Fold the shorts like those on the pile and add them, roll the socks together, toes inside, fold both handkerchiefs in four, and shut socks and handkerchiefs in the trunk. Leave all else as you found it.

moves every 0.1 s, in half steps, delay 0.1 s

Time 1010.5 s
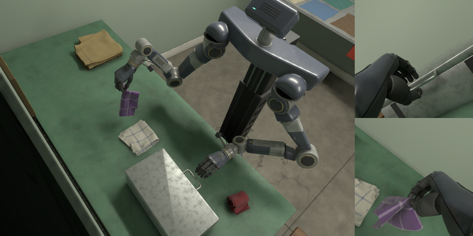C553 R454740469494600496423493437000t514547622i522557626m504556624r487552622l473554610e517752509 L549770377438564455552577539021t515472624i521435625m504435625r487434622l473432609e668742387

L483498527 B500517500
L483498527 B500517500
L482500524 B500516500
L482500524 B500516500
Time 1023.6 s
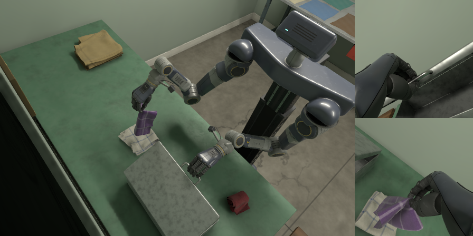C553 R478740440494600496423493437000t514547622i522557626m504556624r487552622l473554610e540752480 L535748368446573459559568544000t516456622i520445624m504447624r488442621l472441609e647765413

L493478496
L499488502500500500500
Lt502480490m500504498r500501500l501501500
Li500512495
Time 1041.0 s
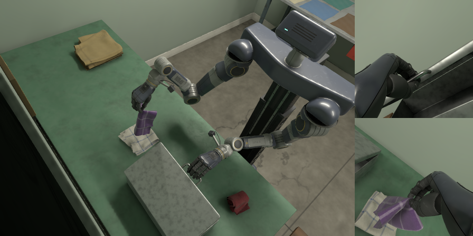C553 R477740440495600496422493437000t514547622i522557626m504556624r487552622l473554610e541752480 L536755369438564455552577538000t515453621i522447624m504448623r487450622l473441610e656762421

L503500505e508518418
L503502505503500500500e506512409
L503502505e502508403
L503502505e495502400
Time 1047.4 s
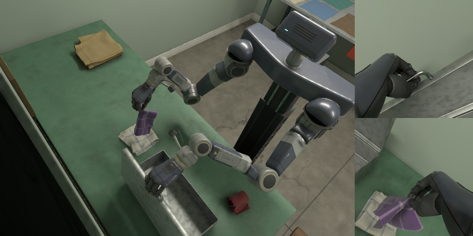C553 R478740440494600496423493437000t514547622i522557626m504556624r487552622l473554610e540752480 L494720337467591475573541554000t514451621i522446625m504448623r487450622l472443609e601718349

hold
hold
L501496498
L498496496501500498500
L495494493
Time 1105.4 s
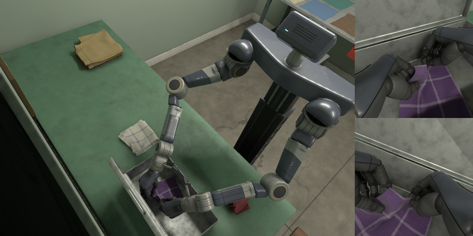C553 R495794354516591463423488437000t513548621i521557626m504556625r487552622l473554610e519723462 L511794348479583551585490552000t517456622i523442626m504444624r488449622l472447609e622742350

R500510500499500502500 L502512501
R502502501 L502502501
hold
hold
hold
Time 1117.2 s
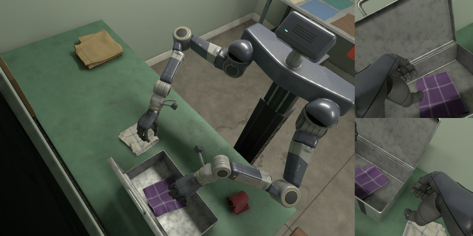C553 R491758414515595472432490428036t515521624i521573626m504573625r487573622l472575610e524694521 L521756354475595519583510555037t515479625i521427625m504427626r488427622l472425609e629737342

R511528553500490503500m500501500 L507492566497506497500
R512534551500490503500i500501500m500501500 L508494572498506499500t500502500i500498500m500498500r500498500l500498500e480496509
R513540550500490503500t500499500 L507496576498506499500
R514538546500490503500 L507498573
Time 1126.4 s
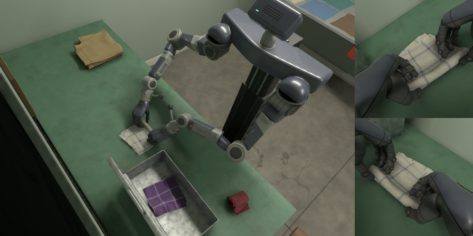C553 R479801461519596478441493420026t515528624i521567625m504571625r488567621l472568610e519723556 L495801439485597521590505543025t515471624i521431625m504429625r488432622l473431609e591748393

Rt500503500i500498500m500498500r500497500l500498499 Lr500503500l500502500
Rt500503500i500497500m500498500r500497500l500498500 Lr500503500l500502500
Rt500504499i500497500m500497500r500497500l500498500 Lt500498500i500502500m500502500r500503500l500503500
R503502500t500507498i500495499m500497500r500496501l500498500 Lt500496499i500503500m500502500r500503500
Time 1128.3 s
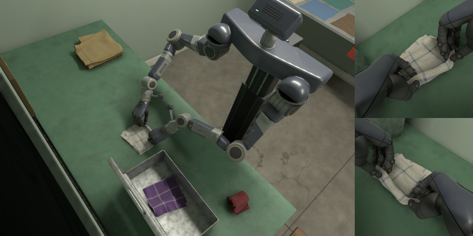C553 R478801460519596478441493420000t516544621i520557625m504557624r487556621l473556609e518723555 L494801439485597521590505542000t517454620i521440625m504440624r488442622l473441609e591748393

Rt502520490i499484494m500494498l500499500 Lr500502500l500501500
Rl500499500 L503502497i500515495
Rt502521490m500494498
Rt502521490i499483493l500499500 Lm500506498
Rl500499500 Lt501482491i499516494l499501500
Lr500502500
Rm501494497 Ll500501500
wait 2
R499494502502500501500 L501494496499500502500
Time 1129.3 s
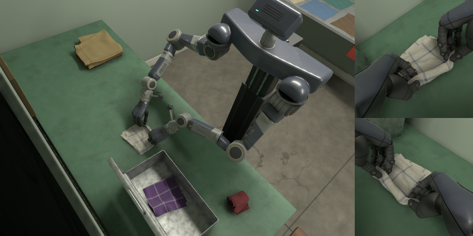C553 R478801460519596478440493420000t516544622i520557625m505557624r487555620l472554609e518723555 L494801439485597521590505542000t518455621i522440625m504441624r488444622l473443609e591748393

R497486500500500503500 L499486492e496494492
R494480498 L498480490497498503500m501506498e493492489
R495478496497498503500 L496476492i498516494
R495478496497498503500 L498476493497500503500t500481491
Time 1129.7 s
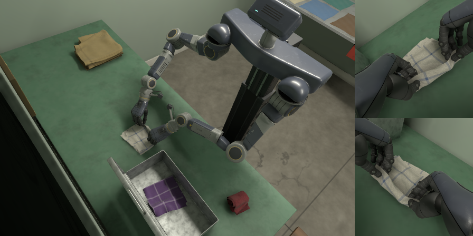C553 R477798460518596478441493420000t516544622i520557625m505556624r487555620l472554609e517722556 L493798438483597520590507543000t518455621i522440625m504442624r488444622l473443609e590747392

R494478498497500503500 L498476493497500503500r500501500
R494478498499500504500i500482493 L496478492497500503500i499517494l500501500
R494478498499500504500 L495478491497500503500r500501500
R494478495497500503500 L496478489497500503500t501481490m500506497
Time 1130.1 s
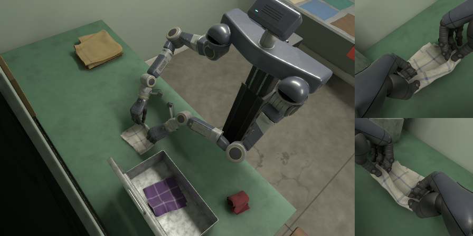C553 R476794459516596476442490419000t517544622i521557626m505556624r487555620l472554609e517720556 L492794437481597518590509542000t518454621i522440626m505442624r488445622l473443609e590746391

R494478495497500503500t501522489 L496478492497500503500t500480490
R494478495t501522489e491488498 L496480492497500503500
R494478495l500499500e491486498 L496480492r500501500
R494478495497500503500m500495498e491490495 L495478491
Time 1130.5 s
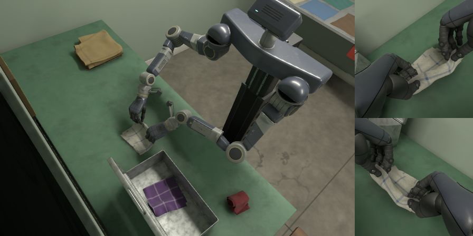C553 R474789458515596475442488420000t517544622i522557626m505555624r487555620l472554609e516718557 L491789435480597517590512542000t518454621i522440626m504442624r488445622l473444609e589745390

R492480494e494494498 L493478489499500502500
R492480494 L495480491497500503500
R492478494500500503500 L495480491m500507497
R492478494 L493478489499498502500
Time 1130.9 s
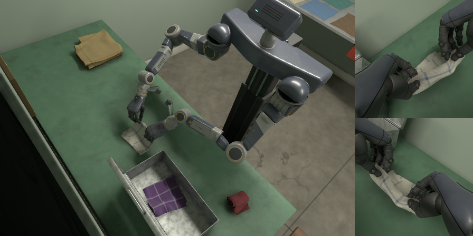C553 R472785456514596474442487420000t517544622i522557626m505555624r487555620l472553609e515716556 L489785434479596516590513541000t518454621i522440626m504442624r488446622l473444609e588743389

R492480494497500503500 L492478491i498518493l500501500
R492480494 L492480491499500502500
R492482494 L495482491
R495488496 L498488493
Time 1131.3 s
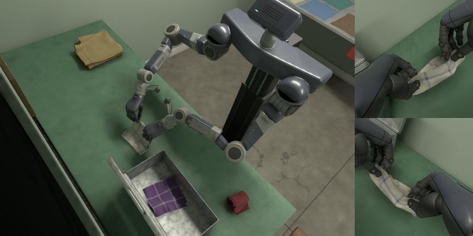C553 R470781454513595473442485420000t517544622i522557626m505555624r487555620l472553609e514715556 L487781432478596515590514542000t518454622i522440626m504442624r488446622l473445609e586741389

R500494500 L501494496
R502496501
hold
R500494500 L501494498500500503500
R491476495497500503500 L494476492499500504500
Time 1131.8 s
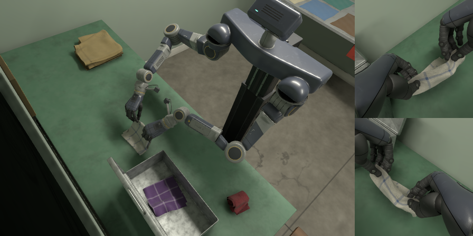C553 R470780454513595473442485420000t517544622i522557626m505555624r487555620l472553609e513714555 L486780432478596515590514542000t518454622i522440626m504442624r488446622l473445609e586741388

R483456489496500505500 L487458484497500503500e485478490
R482448488498500506500 L484448482497500503500e480472486
R482446488498500506500e482470493 L484446482496500505500e483474489
R483444486497502503500 L486444483496498505500e485476490
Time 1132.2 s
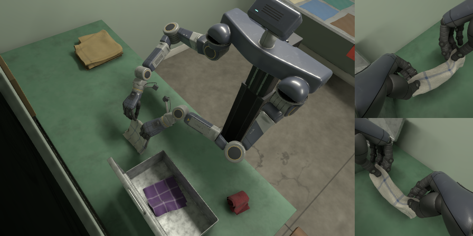C553 R466773452510595471443482420000t517544622i522557626m505555624r487554620l472553609e511712555 L483773429475596514589517541000t518454622i522440626m504442624r488446622l473445609e584737386

R483442486496502505500 L487444484496498505500e484474492
R486444489496500505500 L490444484496500505500
R486442489496500505500 L490442484496500505500
R487442487496500505500 L491442482496500505500
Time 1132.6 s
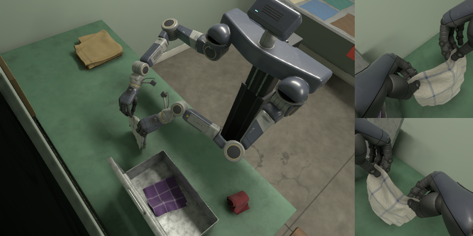C553 R462761449507595469443478421000t517544622i522557626m505555624r487554620l472553609e509705554 L479761426472595511589521541000t518454622i522440626m504442624r488446622l473445609e581732385

R490442487496500505500 L491442482496500505500
R492442488495500506500e493476496 L492442481495500506500
R491444485495500506500e491470495 L495444481495500506500
R495446481498500506500e488472490 L498446477496498505500
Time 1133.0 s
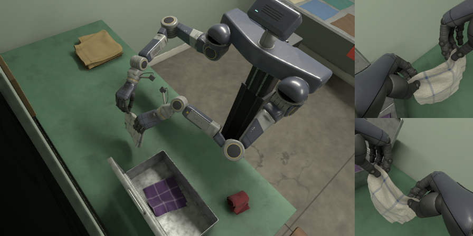C553 R460749445504594466443474422000t517544622i522557626m505555624r487554620l472553609e507701553 L477749423469595508588526540000t518454622i522440626m504442624r488446622l473445609e578727383

R498450477498500506500e487478487 L502450473497498503500
R504454470496500505500e484472482 L506454464497500503500
R508454462496500505500e481466476 L512456458496500505500
R514456457e480468473 L517458452496500505500
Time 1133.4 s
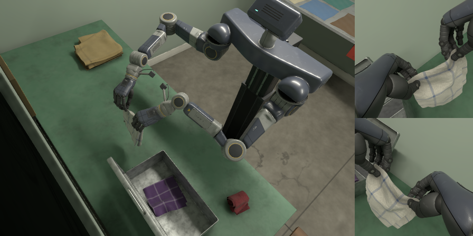C553 R459739440501593463445470422000t517544622i522557626m505555624r487554620l472553609e504694550 L476739417466594506587529540000t518454622i522440626m504442624r488446622l473445609e578723380

R517462457497500503500e482468472 L519460451497500503500
R513478472e488482483 L514476467
L507490488
L504498498499498502500
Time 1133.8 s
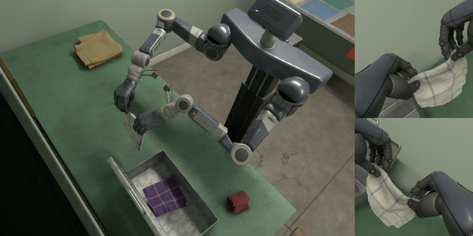C553 R461732431499592462445468423000t517544622i522557626m505555624r487554620l472553609e501688545 L478731409464593505586532539000t518454622i522440626m504442624r488446622l473445609e581721375

hold
R500498503
hold
hold
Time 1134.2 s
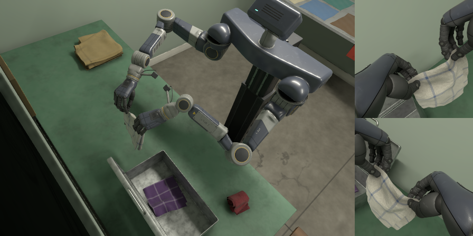C553 R461731431499592461445467423000t517544622i522557626m505555624r487554620l472553609e501688545 L478731409463593504586532539000t518454622i522440626m504442624r488446622l473445609e581721375

hold
hold
hold
R514498483500500503500 L516496477
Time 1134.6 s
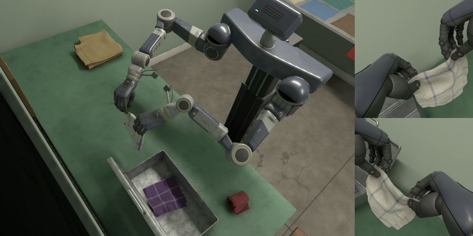C553 R461731431499592461445467423000t517544622i522557626m505555624r487554620l472553609e501688545 L478731409463593504586532539000t518454622i522440626m504442624r488446622l473445609e581721375

R526496462 L527494455499500502500e531504471
R531494450500500503500 L533494444499500502500
R532494449497502503500e482478462 L534494443
R529496452 L532496446497500500500
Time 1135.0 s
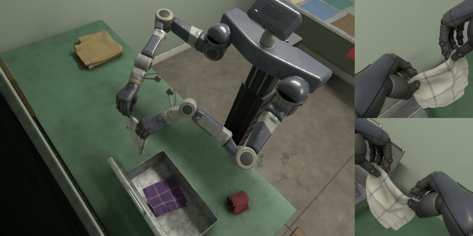C553 R465731424498592461446467423000t517544622i522557626m505555624r487554620l472553609e498685540 L482731402463593503586533539000t518454622i522440626m504442624r488446622l473445609e587722371

R527498455499500502500 L530496447
R527496455 L530496447499500502500
R527498452500500503500 L530496445499500502500e542504478
R528500450 L530496445e541502479
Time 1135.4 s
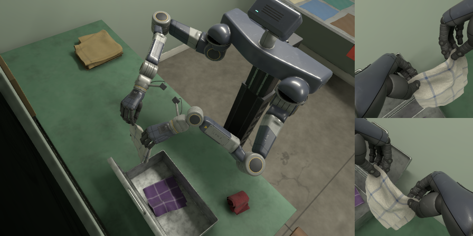C553 R471730413497592460446465424000t517544622i522557626m505555624r487554620l472553609e494684532 L488730391462592502586534538000t518454622i522440626m504442624r488446622l473445609e595724366

R528500450497502503500 L530498445499500502500e541504482
R527498452 L532498446497500503500
R527498452 L532498446
R525500451500500503500e489512447 L530498445
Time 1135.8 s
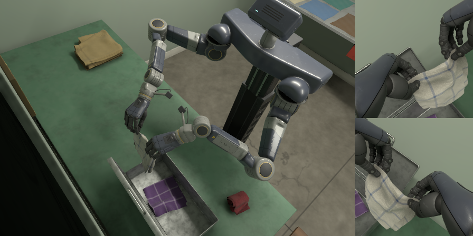C553 R476730402496591459446463424000t517544622i522557626m505555624r487554620l472553609e491688522 L494730379461592502586536537000t518454622i522440626m504442624r488446622l473445609e604725362

R528502448e491510441 L533498441499498502500
R529502446499500502500e493514442 L532500439
R530502445497500503500e494514441 L534500437499500502500
R529502446e498510439 L534500440496500502500
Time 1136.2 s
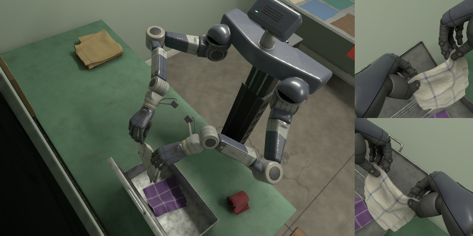C553 R482730390495591458447462424000t517544622i522557626m505555624r487554620l472553609e489691510 L499730367460592501585537538000t518454622i522440626m504442624r488446622l473445609e612727359

R526504449e503512440 L531502443
R520504454499502502500e504512449 L525502445
R514506457 L519504448499500502500
R508512462500502503500 L513510456
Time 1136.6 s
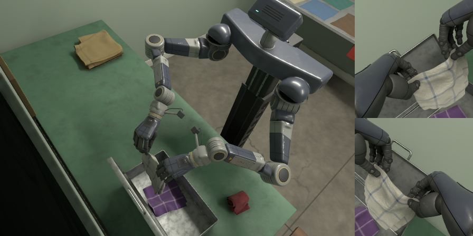C553 R488730378494590457447461425000t517544622i522557626m505555624r487554620l472553609e489693498 L505730355459591500585538537000t518454622i522440626m504442624r488446622l473445609e620727358

R501520467 L505516460499498502500
R494534469 L498532462
R489548470 L495546462e503512505
R485556474 L491552467e501512506
